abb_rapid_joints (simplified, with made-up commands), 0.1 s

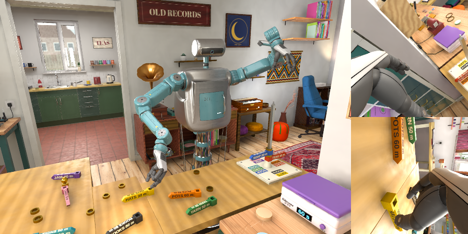R joints 48 64 -66 77 16 -46 29, 530 -588 53, 3 -67 -75, 100 4 0, 25, tips 15 19 124, 15 74 125, 6 44 74. L joints 125 48 -77 101 87 -99 52, 468 229 495, 0 0 -100, -100 0 0, 96, tips 15 12 123, 21 -106 124, 4 -106 125. Torso joints 383. Base. Camera 1305 -796 559, -88 39 -26, 41 91 -3
T_ROB_R: MoveAbsJ [48.2,63.6,-65.5,76.7,15.7,-46.4,29.3], v10, fine, tool0;
T_ROB_R: g_MoveTo 25.0;
T_ROB_R: Set_thumb [15.2,18.9,124.0];
T_ROB_R: Set_index [15.1,74.1,124.8];
T_ROB_R: Set_middle [6.4,43.8,73.6];
T_ROB_L: MoveAbsJ [124.9,47.6,-77.3,100.6,87.3,-98.7,52.4], v10, fine, tool0;
T_ROB_L: g_MoveTo 96.0;
T_ROB_L: Set_thumb [15.2,12.0,123.1];
T_ROB_L: Set_index [21.2,-105.7,124.2];
T_ROB_L: Set_middle [4.1,-106.2,125.3];
Set_torso [383.0];
Set_base [0.0,0.0,0.0];

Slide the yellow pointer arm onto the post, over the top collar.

T_ROB_R: MoveAbsJ [47.4,60.9,-66.5,72.3,13.4,-43.2,31.1], v200, fine, tool0;
T_ROB_R: g_MoveTo 18.1;
T_ROB_R: Set_thumb [16.2,26.9,123.0];
T_ROB_R: Set_index [16.1,67.1,123.8];
T_ROB_R: Set_middle [6.4,43.8,72.6];
Set_base [0.0,-0.1,0.0];
